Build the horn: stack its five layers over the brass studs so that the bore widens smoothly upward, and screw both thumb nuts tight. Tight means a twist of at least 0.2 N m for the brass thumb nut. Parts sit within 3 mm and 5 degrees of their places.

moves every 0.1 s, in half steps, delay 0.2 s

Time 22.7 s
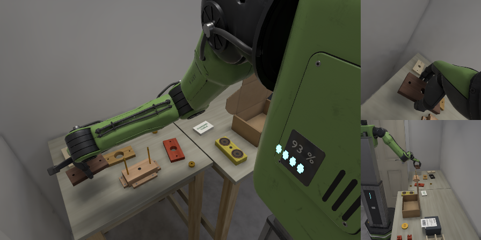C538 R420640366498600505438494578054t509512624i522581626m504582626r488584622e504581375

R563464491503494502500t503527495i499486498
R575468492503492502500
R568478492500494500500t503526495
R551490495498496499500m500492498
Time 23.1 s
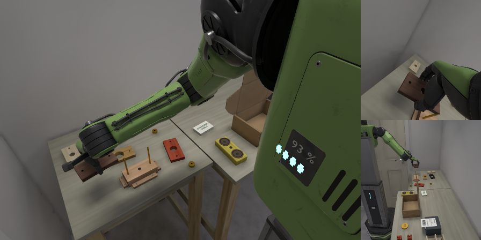C538 R433633364495600508434491575054t509513624i522581625m504583626r488584622e511573385

R527496496
R509500497t503525496i499487498
hold
hold
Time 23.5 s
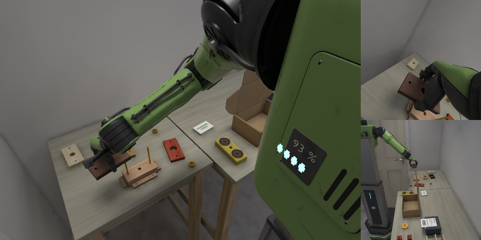C538 R440631364495600507433491574054t509513624i522581625m504583625r488584622e514568389

hold
B500500490
B500500473
B500500457
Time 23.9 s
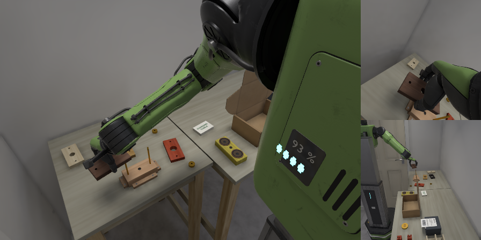C538 R440631364495600507434491575054t510513624i521581625m504582625r488584622e515569390

R503500502 B500500448
B500500450
B500500461
R498498499 B500500480
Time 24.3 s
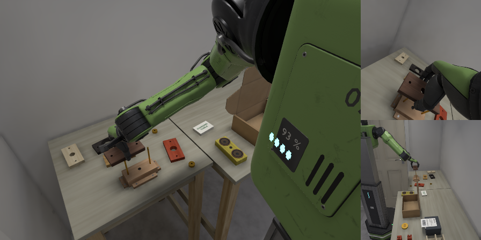C538 R453632380496600508445492583054t510513624i521581625m504582625r488584622e530569394

R497498498
R495498497
hold
hold
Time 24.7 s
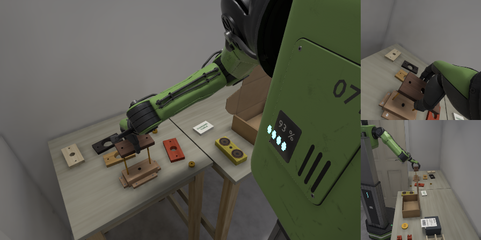C538 R455631383497600508448491585054t510513624i521581625m504582625r488584622e534569395

hold
R503510499498500499500
R504522498497498498500
R502522497496498499500
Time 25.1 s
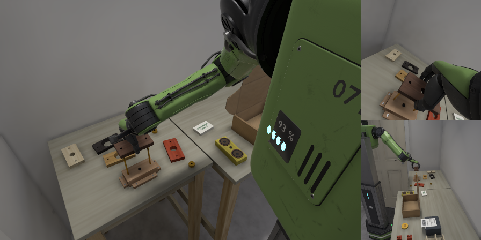C538 R456632383497600507448492585054t510513624i521581625m504582625r488584622e534569394

R504516498496498499500
R503508499
hold
hold
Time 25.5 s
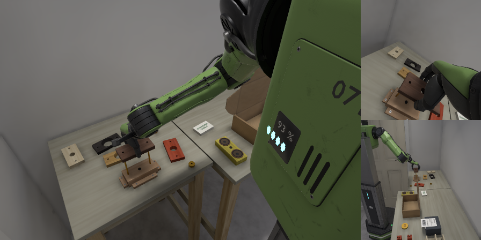C538 R456636383497600505447495584054t510513624i521581625m504582625r488584622e535571393

R498506499501502496500
R497510498502502494500
R497510498501500496500
R498508499499500497500
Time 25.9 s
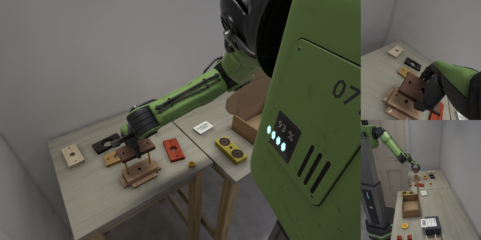C538 R456637383500600505447496585054t510513624i521581625m504582625r488584622e534573391

R500506500
R500506500
R501506498
R501506498498500499500
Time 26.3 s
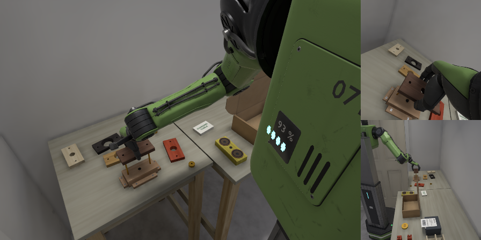C538 R456639383501600505447497585054t510513624i521581625m504582625r488584622e534574390

R500504500
hold
hold
hold
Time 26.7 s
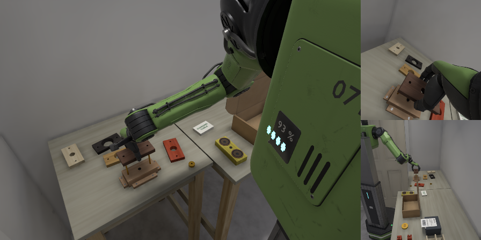C538 R456640383502600504447497585054t510513624i521581625m504582625r488584622e534575390

R500508500e500510500
R500524500e500524500
R501538498e501538498
R501550498e501546496
R501552498e501548496
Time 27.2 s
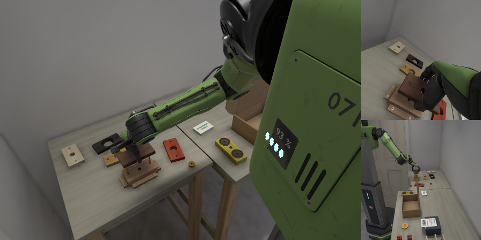C538 R456645383502600504447497585054t510513624i521581625m504582625r488584622e535579389

R499546497e499546497
R499542497e500544500
R501542498e500542500
R500534500e499538504
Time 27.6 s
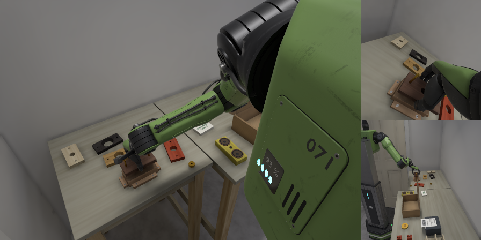C538 R456656383502600504447498585054t510513624i521581625m504582625r488584622e535590389

R500520500e499526504
Re499510502
hold
R500500500
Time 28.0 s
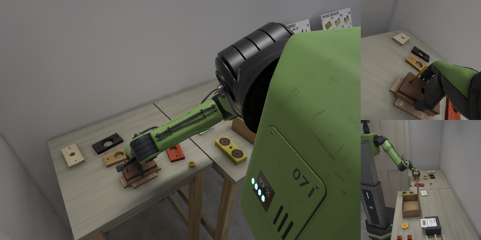C538 R456661383502600504447497585054t510513624i521582625m504583625r488584622e534596390

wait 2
Rt501513499i500493500m500496500r500498500
Rt500501500i500500501m500499500r500500501
Rt500499500i500502500m500501500r500502500
Rt500498500i500503500m500503500r500503500
Rt500497500i500503500m500504500r500504499
Rt502491500i500507500m500508500r500508500
Rt503490500i500508500m500508500r500508500
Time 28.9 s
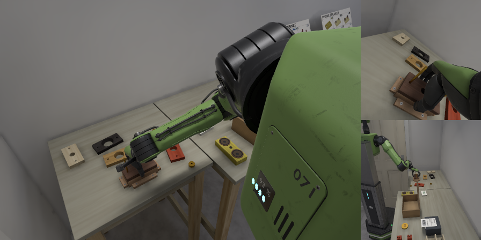C538 R456661383502600504447497585060t509510624i521584626m504585625r488586622e534595389

Rt504493500m500505500r500505500
Rt503497500
Rt502499500
hold
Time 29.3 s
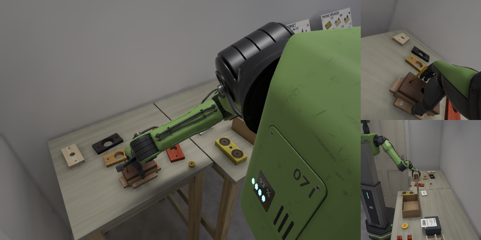C538 R456661383502600504447497585077t513500624i521593626m504593625r488594622e534595389

Rt501500500
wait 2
R500496500
R500484500e500486500
R500468500e500468500
R500454500e499456502
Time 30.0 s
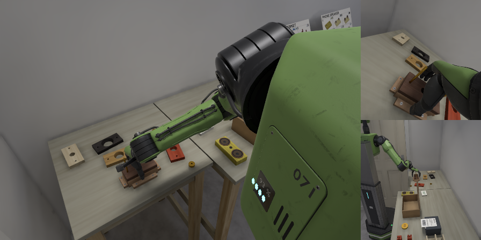C538 R456660383502600504447497585078t515500624i521593626m504593625r488594622e534594390

R500446500e499452504
R500444500e498450506
R500450500e499454504
R501456503e500456500
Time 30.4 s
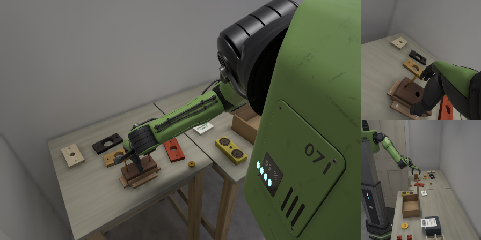C538 R456649383501600505447497585078t515500624i521593626m504593625r488594622e534584390

R501460503e500458500
R500468500e501464496
hold
R500496500
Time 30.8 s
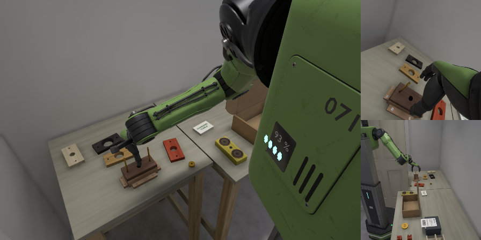C538 R456640383502600505447497585078t515500624i521593626m504593625r488594622e534574390

hold
hold
hold
hold
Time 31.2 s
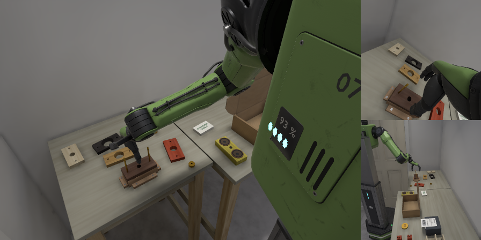C538 R456639383502600504447497585078t515500624i521593626m504593625r488594622e534574390

B505500498
B516500495
B529500492
B540500488
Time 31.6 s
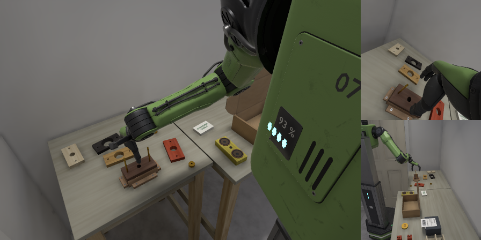C538 R454639383501600504448497585078t515500624i521593626m504593625r488594622e532574389

B550499485
B557499483
B561499483
B562499482
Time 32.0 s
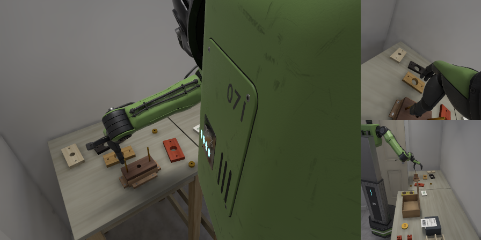C538 R437639383502600504452497587078t515500624i521593626m504593625r488594622e516574386

B561499482
B556499484
B548499487
B539499490
